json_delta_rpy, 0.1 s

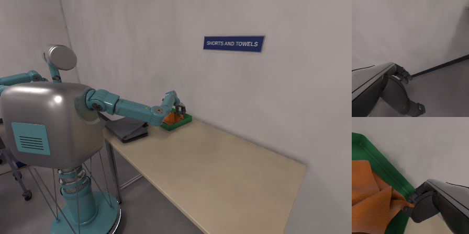R 521 -616 899, 0 -6 -100, 80 -60 3, 3, tips 17 40 122, 20 59 125, 4 57 124. L 464 403 1012, 9 -1 -100, -99 12 -9, 68, tips 15 -5 124, 21 -88 125, 4 -88 125. Base. Camera -651 -742 1438, 90 13 -42, 15 -99 2

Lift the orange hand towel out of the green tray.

{"right": {"position": {"x": -0.8, "y": 1.0, "z": 12.1}, "rotation": {"roll": -0.4, "pitch": -0.8, "yaw": 0.0}, "grip": 0.00}}
